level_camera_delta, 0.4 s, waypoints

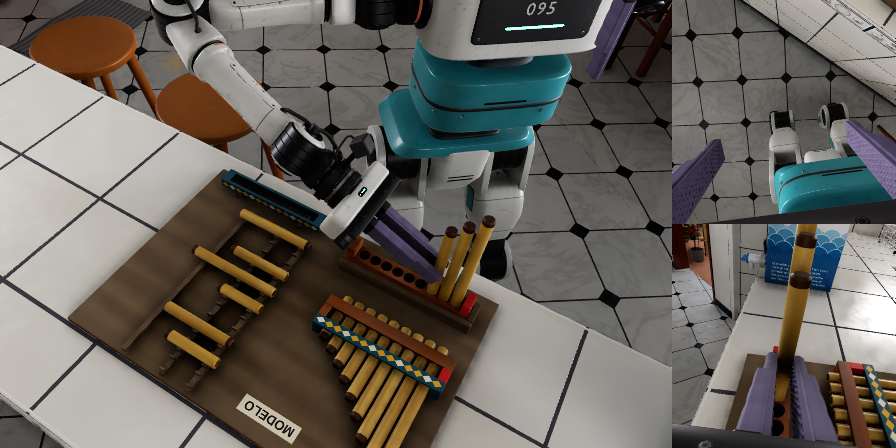R 167 661 462, 77 43 -47, -52 0 -85, 14. L 457 467 693, 0 100 0, -99 0 -17, 128. Base. Camera 1668, 3 77 63, 100 -4 0

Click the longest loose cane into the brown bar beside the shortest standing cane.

R500503500500499500515 L500500500 B501500500
